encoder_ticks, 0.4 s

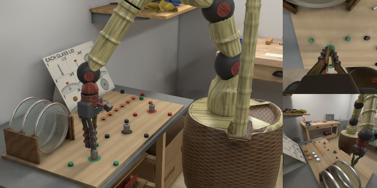R joints -28 18 32 96 0 33 38, 501 254 80, 0 0 -100, -17 -98 0, 7. Torso joints 253. Base. Camera -52 1391 772, 28 -89 -37, -95 -30 1
1727,2258,2416,3145,2051,2419,2480,7,253,0,0,2048

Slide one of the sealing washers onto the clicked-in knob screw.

1728,2258,2415,3144,2052,2422,2479,18,253,0,0,2048
